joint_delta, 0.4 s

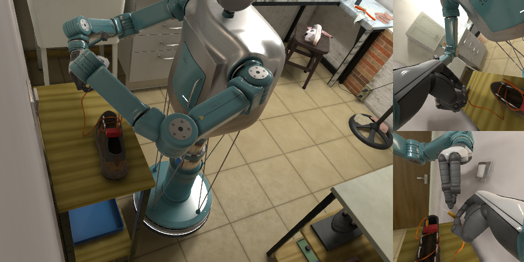R joints 48 26 -39 94 89 -65 -5, 461 -11 258, -29 55 -78, 59 75 30, 0, tips 18 37 107, 19 53 108, 6 43 68. L joints 83 25 -71 86 117 -72 -66, 445 -1 305, 8 -24 -97, 48 86 -18, 7, tips 15 -31 124, 15 -62 125, 7 -44 74. Torso joints 408. Base. Camera 604 781 1010, -42 -54 -73, -89 38 23

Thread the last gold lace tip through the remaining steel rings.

R500500500501500500501500t500502499i500498499m500500500 L490450491392546436524499t500500500i500500500m500500500 B500500500
